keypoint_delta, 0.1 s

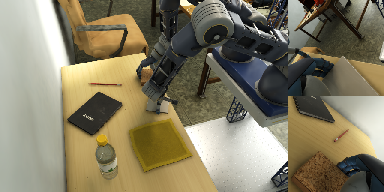R 13 740 885, 0 98 -17, -100 0 1, 57, tips 12 5 105, 17 74 105, 4 74 105, -10 75 102. L 72 755 699, 2 100 0, -18 1 -98, 81, tips 13 17 99, 18 -93 100, 3 -99 98, -10 -96 99. Camera 759, 0 71 71, 100 0 0

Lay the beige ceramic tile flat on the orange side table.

R500500500485500500515499500t501525497i500486499m500492499r500496500 L500502499502501503502498503t500481505i500506502m500506502r500502502
